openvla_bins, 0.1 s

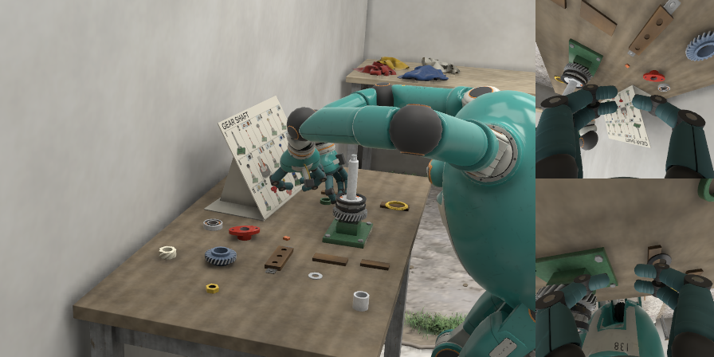R 210 62 2058, 33 93 18, 40 -31 86, 31, tips 0 -28 129, 12 20 131, -12 19 131. L 69 21 1723, -3 58 82, -98 15 -14, 18, tips 0 18 129, 12 -17 130, -12 -17 131. Camera 766, 3 -95 -32

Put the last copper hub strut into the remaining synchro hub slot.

119 129 122 129 124 130 51 128 129 128 128 128 128 128 128 128 128 128 128 128 128 128 36 128 128 128 128 128 128 128 128 128
